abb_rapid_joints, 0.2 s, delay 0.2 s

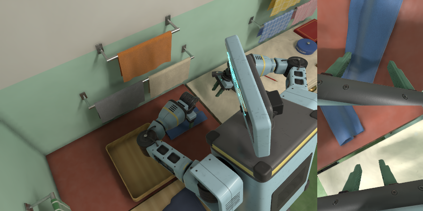R joints 88 65 -75 117 85 -70 -19, 447 -251 110, 11 33 -94, 94 -35 -1, 40. L joints 93 14 -87 97 -108 90 -12, 430 5 60, -1 0 -100, -100 8 1, 84. Torso joints 446. Base. Camera -16 511 1220, 45 -32 -83, -61 -79 -3
T_ROB_R: MoveAbsJ [88.0,64.5,-75.0,117.1,85.0,-69.6,-19.3], vmax, fine, tool0;
T_ROB_R: g_MoveTo 40.1;
T_ROB_L: MoveAbsJ [92.9,14.4,-87.1,97.2,-107.8,90.5,-12.3], vmax, fine, tool0;
T_ROB_L: g_MoveTo 83.7;
Set_torso [445.7];
Set_base [0.0,0.0,0.0];

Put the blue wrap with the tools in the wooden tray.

T_ROB_R: MoveAbsJ [88.0,64.5,-75.0,117.1,85.0,-69.7,-19.3], vmax, fine, tool0;
T_ROB_L: MoveAbsJ [91.9,14.4,-87.8,96.9,-108.8,89.5,-12.4], vmax, fine, tool0;
T_ROB_L: g_MoveTo 78.7;
